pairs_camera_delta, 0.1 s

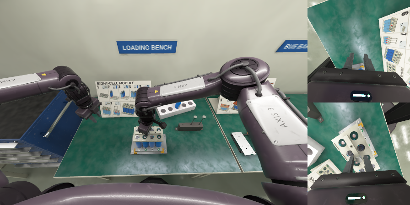R -33 168 598, 0 66 75, -40 69 -61, 30. L -334 90 602, 0 66 75, 32 -71 63, 31. Base. Camera 739, 0 -66 -75

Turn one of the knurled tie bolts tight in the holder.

R: position x=-1 y=+0 z=+0 rotation rx=+0.5 ry=-17.8 rz=-20.4 | L: position x=+0 y=+0 z=+0 | base forward=+0 left=+0 turn_left=+0.0
